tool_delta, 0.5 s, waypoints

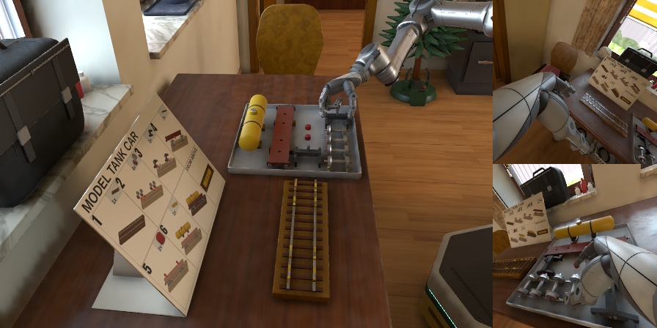R 243 633 1134, -12 59 -80, -98 2 17, 42, tips 12 11 134, 16 90 136, 6 47 81, -11 43 71. L 436 415 498, -47 57 67, 76 -12 64, 104, tips 9 10 133, 25 -112 135, 6 -113 135, -11 -113 131. Base. Camera 707, -3 58 81, 100 5 0

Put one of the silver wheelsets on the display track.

R497499501500500500501t500500500i500501500m500499500r500500500 L500500500 B500500500
